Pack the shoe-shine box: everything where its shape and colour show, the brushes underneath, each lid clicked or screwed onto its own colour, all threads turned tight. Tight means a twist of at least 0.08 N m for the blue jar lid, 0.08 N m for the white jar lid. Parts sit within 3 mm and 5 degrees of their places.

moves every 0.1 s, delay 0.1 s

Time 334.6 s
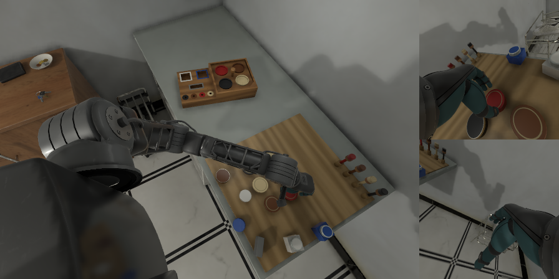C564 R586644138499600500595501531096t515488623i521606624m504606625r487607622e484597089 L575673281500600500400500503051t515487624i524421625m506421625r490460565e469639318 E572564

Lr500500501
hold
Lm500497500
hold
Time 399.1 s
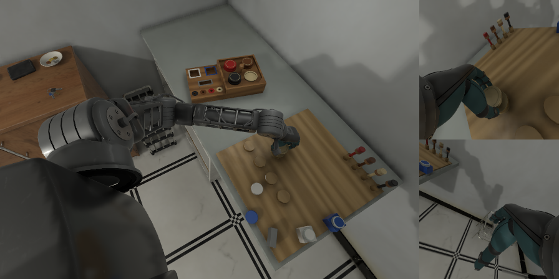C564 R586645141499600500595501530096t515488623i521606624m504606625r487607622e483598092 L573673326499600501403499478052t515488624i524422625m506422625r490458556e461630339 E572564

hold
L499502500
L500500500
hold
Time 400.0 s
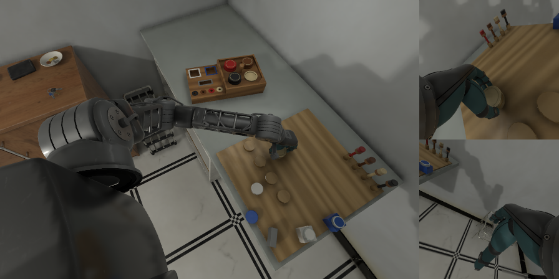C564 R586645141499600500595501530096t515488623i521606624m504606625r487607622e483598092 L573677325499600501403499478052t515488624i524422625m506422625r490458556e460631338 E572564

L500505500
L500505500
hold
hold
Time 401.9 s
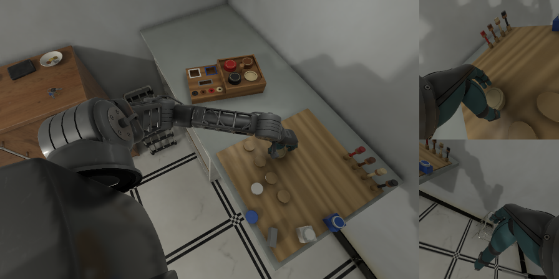C564 R586645141499600500595501530096t515488623i521606624m504606625r487607622e483598092 L572675325499600501403499478066t515493624i524413625m506413625r490460566e460630339 E572564

hold
Lt500488500i500513500m500512500
hold
Lt500488500i500512500m500512500
Lt500496500
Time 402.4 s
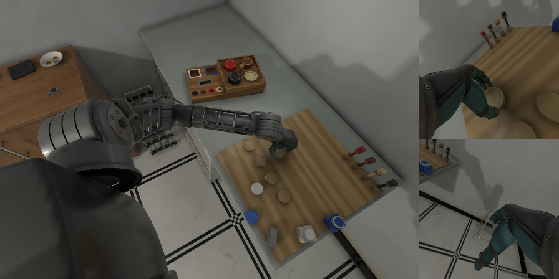C564 R586645141499600500595501530096t515488623i521606624m504606625r487607622e483598092 L572675325499600501403499478045t515484624i524424625m506423625r490460566e460630339 E572564

Lt500498500i500503500m500504500
Lt500497500i500502500
Lt499500500i500501500m500501500
L499501500t500493499i500503500m500504499r500500499
L499504500t500499500i500499500m500501500r499500500
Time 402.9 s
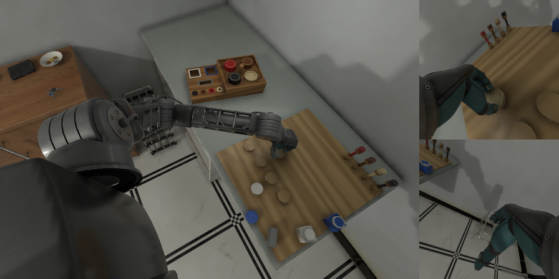C564 R586645141499600500595501530096t515488623i521606624m504606625r487607622e483598092 L572675325499600500403499478037t515480625i524428625m506428625r490460566e460630339 E572564

L500506500t501493499i500503500m500504499r500500499
L500507499t500501500i500499500m500499500r500500501
L499510499500500500500
L498513499
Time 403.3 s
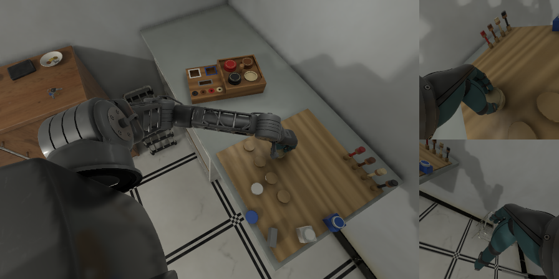C564 R586645141499600500595501530096t515488623i521606624m504606625r487607622e483598092 L572676325500600500403500478032t515478624i524431625m506431625r490460565e460631338 E572564

L497515499i500496501m500498501
L496516498m500497501
L495517498t500498501i500495502m500497502
Li501494502m500496502
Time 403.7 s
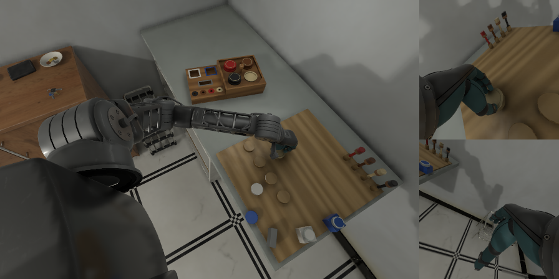C564 R586645141499600500595501530096t515488623i521606624m504606625r487607622e483598092 L573676325500600500403500478033t515479624i523432624m506431624r490460566e460631338 E572564

L494518498t500497500i500497501m500499501r500500499
Lt501491499i501500500m500501500r500500497
Lt501492499
Lt501494499i500499500r500500497
Lt500495499m500499500r500500497
Lt500496500i500498501r500499498
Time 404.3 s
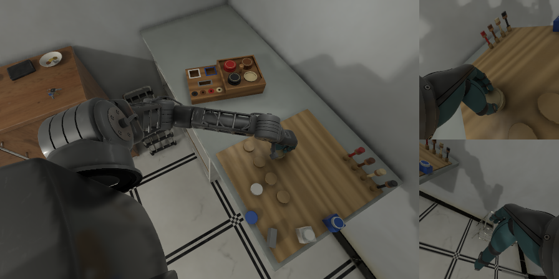C564 R586645141499600500595501530096t515488623i521606624m504606625r487607622e483598092 L573676325500600500403500478033t515479624i523432625m506431624r490460563e459631338 E572564

L497502498500500500500i500498501
L495503498t500498500i500497501m500497501r500500502
L495502498t500501500i500497500m500497501r500501504
L495497499501500501500t500503500i500497500m500497501r500501504
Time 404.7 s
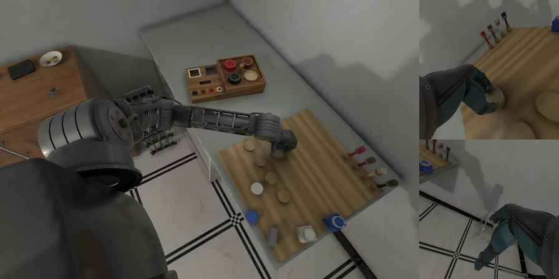C564 R586645141499600500595501530096t515488623i521606624m504606625r487607622e483598092 L572676325500600500403500478031t515476624i523429625m506429625r490459562e459631338 E572564

L496495499t500505501i500497500r500500503
L499495500t500502500
Lt500501500i500499500
hold
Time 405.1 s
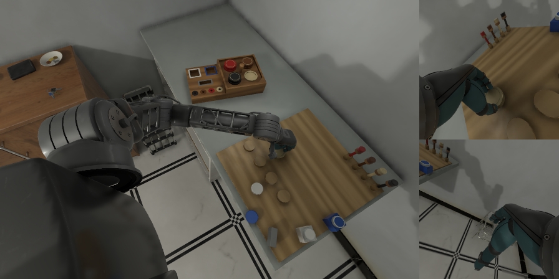C564 R586645141499600500595501530096t515488623i521606624m504606625r487607622e483598092 L571674324499600501403499478038t515480624i523426625m506427625r490460566e458630339 E572564

hold
Lt500512500i500488500m500487500
Lt500517500i500484500m500483500
hold
hold
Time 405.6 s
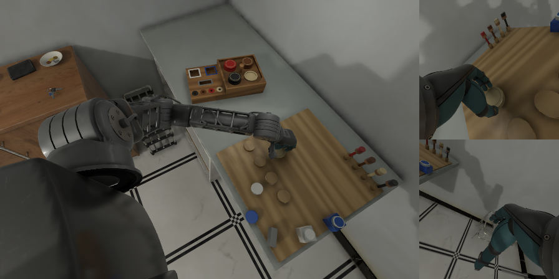C564 R586645141499600500595501530096t515488623i521606624m504606625r487607622e483598092 L571674324499600501403500478056t515488624i523417626m506417626r490460566e459630339 E572564

hold
hold
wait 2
L501503500
L504508501500499501500
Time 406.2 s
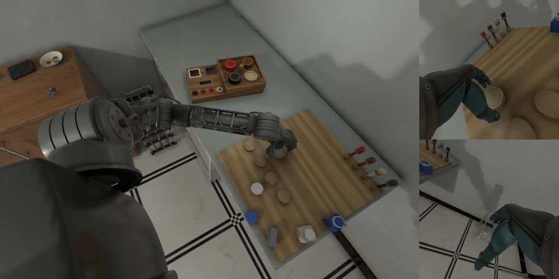C564 R586645141499600500595501530096t515488623i521606624m504606625r487607622e483598092 L571674324499600501403500478071t515496624i523411625m506410625r490460566e459630339 E572564

L505511501
L503512500501500501500
L501509500
hold
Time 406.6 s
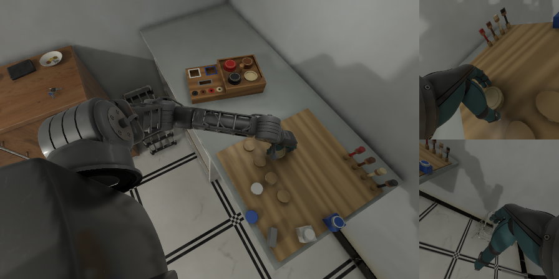C564 R586645141499600500595501530096t515488623i521606624m504606625r487607622e483598092 L572678325498600501403498477071t515496624i523411625m506410625r490460566e460631338 E572564

L500500500
hold
hold
Lt500493500i500505500m500505500
hold
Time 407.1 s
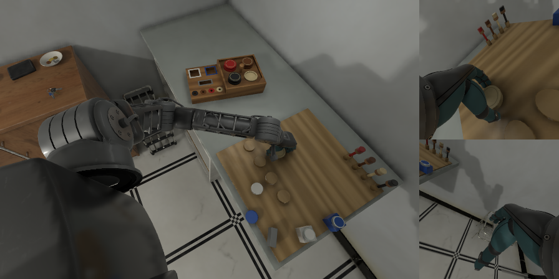C564 R586645141499600500595501530096t515488623i521606624m504606625r487607622e483598092 L572679325498600502403498477071t515496624i523411625m506410625r490460566e460631337 E572564

Lt500493500i500505500m500505500
Lt500494500i500505500m500505500
Li500505500m500505500
Lt500496500i500505500m500505500
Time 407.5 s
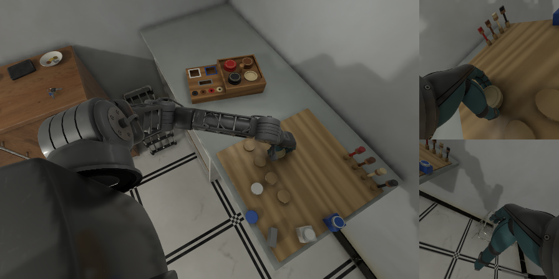C564 R586645141499600500595501530096t515488623i521606624m504606625r487607622e483598092 L572679325498600502403498477056t515488624i523417625m506417625r490460566e460631337 E572564

Lt500499500i500501500m500501500
Lt501490499i500504500m500503499r500500499
Lt501481498i500508499m500507498r500500497
Lt502475496i499511499m500511497
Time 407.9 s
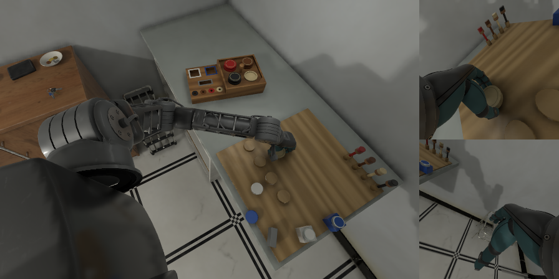C564 R586645141499600500595501530096t515488623i521606624m504606625r487607622e483598092 L572679325498600502403498477054t515487624i524419625m506419625r490460566e460631337 E572564

L500493500t501477497r500500497
L500479501t502476496i499513499m500513498r500500497
L499465505500499499500
L498454510500498499500r500500497
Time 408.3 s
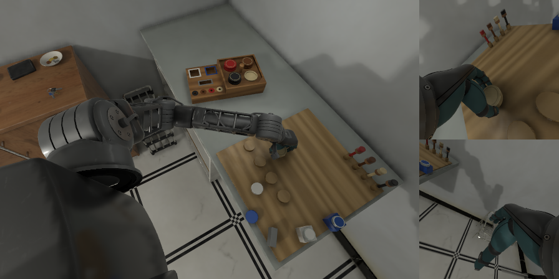C564 R586645141499600500595501530096t515488623i521606624m504606625r487607622e483598092 L572673325498600501403499477052t515486624i524419625m506419625r490460562e460631338 E572564

L496453519500495500500m500512497r500500497
L493460532500492501500
L490473543500490500500r500499497
L488487551500488500500
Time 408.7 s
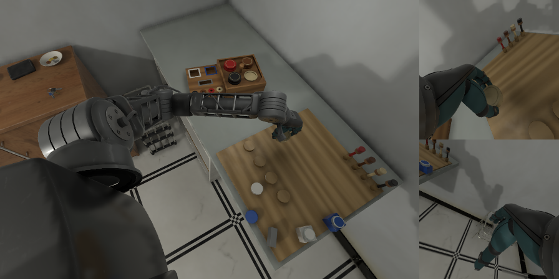C564 R586645141499600500595501530096t515488623i521606624m504606625r487607622e483598092 L570655335499600501405499468051t515486624i525420626m506419625r490460559e460626344 E572564

L487497554500487500500
L488500555500487500500i498512498r500499499
L488500554500487500500
L488500555500487500500e491489509
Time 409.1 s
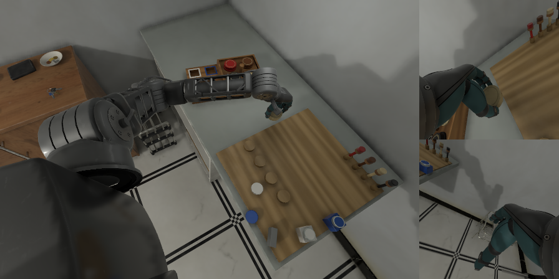C564 R586645141499600500595501530096t515488623i521606624m504606625r487607622e483598092 L565653358499600501413499451051t515486624i524420626m506420625r490458556e455621348 E572564

L487501555500487500500t501476495r500499499e493489508
L488500555500487499500e496491506
L488500554500487500500
L488500554501487500500
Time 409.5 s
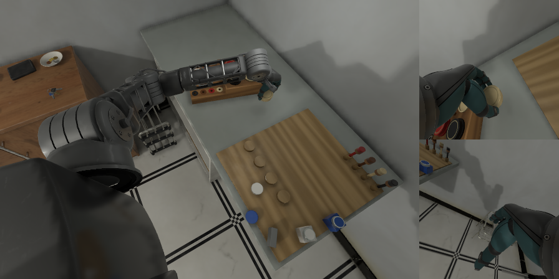C564 R586645141499600500595501530096t515488623i521606624m504606625r487607622e483598092 L559654382499600500424499435052t515486624i524420625m506420625r490457555e452617352 E572564

L488499555501487500500
L487500554500486500500
L488502553500487500500
L489507549501488500500
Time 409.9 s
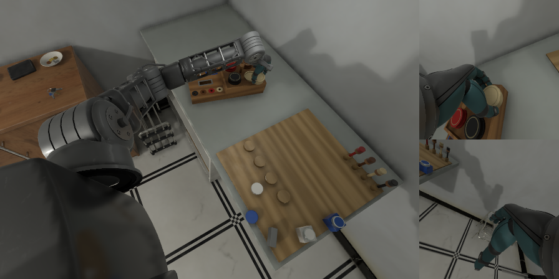C564 R586645141499600500595501530096t515488623i521606624m504606625r487607622e483598092 L554654405499600499438499421051t515486624i524420625m506420625r490457555e454614353 E572564

L492513537501491500500
L495520520501495500500
L499518507
L500509501
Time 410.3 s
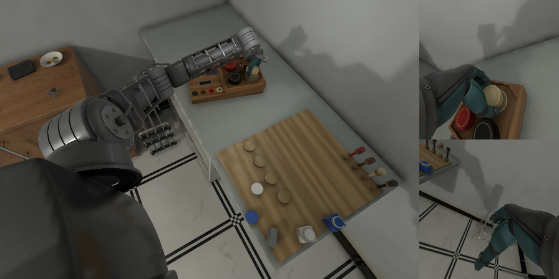C564 R586645141499600500595501530096t515488623i521606624m504606625r487607622e483598092 L551660418499600500447499415051t515486624i524420625m506420625r490457555e459614353 E572564

hold
hold
L500500500
L500502500
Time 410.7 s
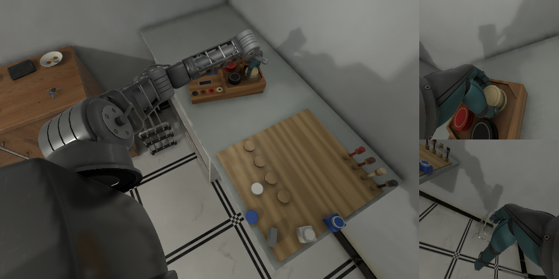C564 R586645141499600500595501530096t515488623i521606624m504606625r487607622e483598092 L551661419499600500447500415051t515486624i524420625m506420625r490457555e459614353 E572564

L501503501499500501500
L502504501
L502504501
L500505500
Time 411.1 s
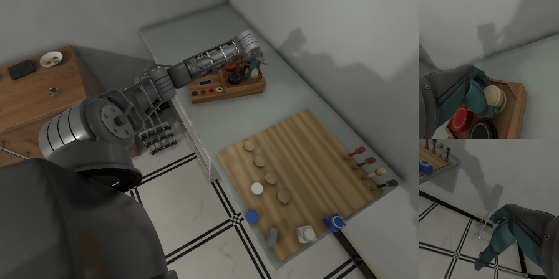C564 R586645141499600500595501530096t515488623i521606624m504606625r487607622e483598092 L551663419498600499447498415051t515486624i524420625m506420625r490457555e460615353 E572564

L500505500
L500505500
L500504500
L500504500
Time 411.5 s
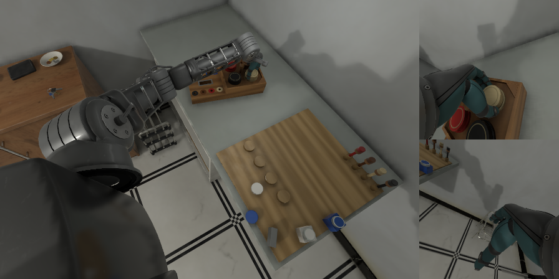C564 R586645141499600500595501530096t515488623i521606624m504606625r487607622e483598092 L551665419498600499447499415051t515486624i524420625m506420625r490457555e461615352 E572564

L500505500
L500504500
hold
hold
Lt500488498i499506499m500506499
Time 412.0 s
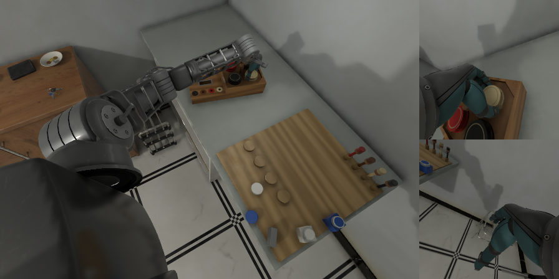C564 R586645141499600500595501530096t515488623i521606624m504606625r487607622e483598092 L551666419498600499447499415052t515487624i524420625m506420625r490457555e461616352 E572564

Lt500499500i500500501m500500501
Lt500502500i500498500m500498500
Lt500504500i500496500m500496500
Lt500509500i500491500m500490500r500501503
L500501500t500509500i500491500m500491500r500502506
Lt500505500i500495500m500495500r500502508
Lr500502506
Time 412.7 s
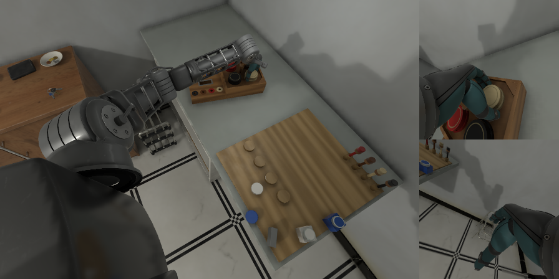C564 R586645141499600500595501530096t515488623i521606624m504606625r487607622e483598092 L551666419498600499447498415069t515495624i524411626m506411626r490458558e461616352 E572564

L501493499t500499500i500501500r500501505
L501480497
L504474488500501500500
L510479471500503500500
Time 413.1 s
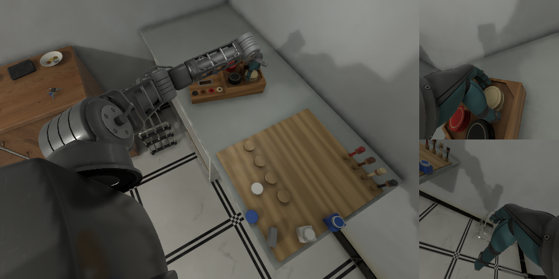C564 R586645141499600500595501530096t515488623i521606624m504606625r487607622e483598092 L552663418498600499447499415071t515496624i524410625m506410625r490460565e460615353 E572564

L516488457499504501500
L518495450499504500500e499506496
L519499449500505500500e500507495
L518500450500505500500
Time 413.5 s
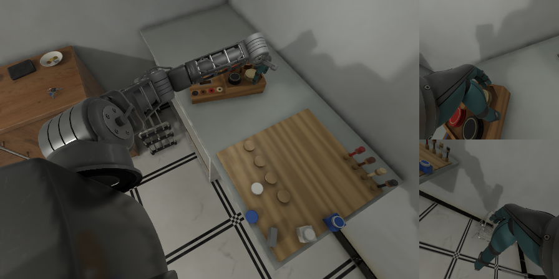C564 R586645141499600500595501530096t515488623i521606624m504606625r487607622e483598092 L557656402498600499443498418071t515496624i524410625m506410625r490460566e459616352 E572564

L519500449499505500500
L519500449499505500500
L519500450500505499500
L519500450500505499500
